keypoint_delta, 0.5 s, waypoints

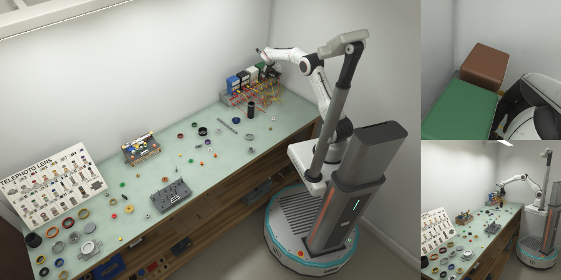R 336 1181 1745, -29 94 15, 83 18 53, 0, tips 24 53 155, 26 79 157, 9 62 100, -14 58 89, -30 56 80. Base. Camera 2110, -5 72 69, 100 7 0

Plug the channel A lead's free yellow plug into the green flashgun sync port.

R494500507499499500499499500t502508496i502491495m500500498r500500499l500500499 B500500500
